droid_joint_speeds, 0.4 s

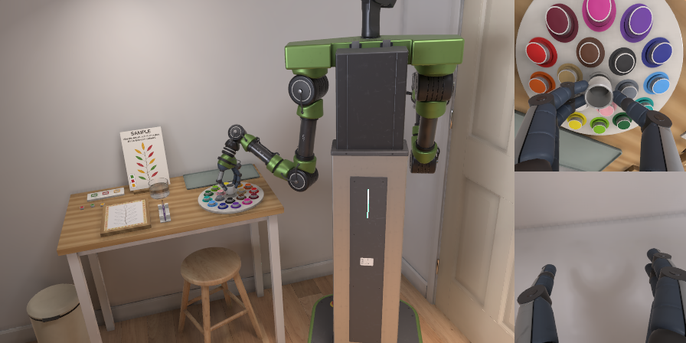R joints 0 15 138 0 -110 0, 618 -221 1156, 99 0 -13, 13 0 99, 126, tips 0 -75 146, 12 74 147, -12 74 147. L joints 68 0 121 -39 -103 -123, 157 593 863, 0 0 -100, -78 63 0, 32, tips 0 24 144, 12 -25 146, -12 -25 146. Torso joints 576. Base. Camera -1658 30 1746, 89 21 -40, 20 -98 -7

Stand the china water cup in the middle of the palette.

[0.00, 0.00, 0.00, 0.00, 0.00, 0.00, 0.00, 0.000, 0.000, 0.000, 0.000, 0.000, 0.000, 0.000, 0.000, 0.000, 0.00, -0.03, -0.06, 0.01, 0.07, 0.06, 0.87, 0.000, 0.000, 0.000, 0.000, 0.000, 0.000, 0.000, 0.000, 0.000, 0.000, 0.000, 0.000, 0.000]
